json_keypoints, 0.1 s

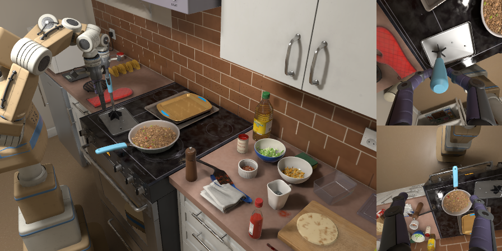R 365 -186 1324, 0 0 -100, 0 100 0, 126, tips 0 -74 146, 0 74 147. L 481 310 1160, 1 1 -100, -18 -98 -1, 24, tips 0 21 145, 0 -20 146. Base. Camera 241 -1374 1946, 32 77 -56, 91 -41 -3
{"right": {"points": [365.0, -185.8, 1443.8, 364.7, -258.9, 1323.8, 364.7, -112.8, 1323.8], "thumb": [0.0, -74.4, 146.1], "index": [0.0, 73.6, 146.7]}, "left": {"points": [480.3, 309.7, 1280.1, 477.2, 288.9, 1159.9, 485.0, 332.0, 1160.3], "thumb": [0.0, 20.7, 145.0], "index": [0.0, -19.7, 145.7]}, "base": [0.0, 0.0, 0.000]}

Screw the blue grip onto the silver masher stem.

{"right": {"points": [365.0, -185.8, 1443.8, 364.8, -258.9, 1323.8, 364.8, -112.8, 1323.7]}, "left": {"points": [480.1, 309.6, 1276.8, 472.6, 298.2, 1156.7, 489.4, 321.6, 1156.9], "thumb": [0.0, 9.3, 141.1], "index": [0.0, -1.7, 139.6]}, "base": [-0.1, 0.1, 0.000]}
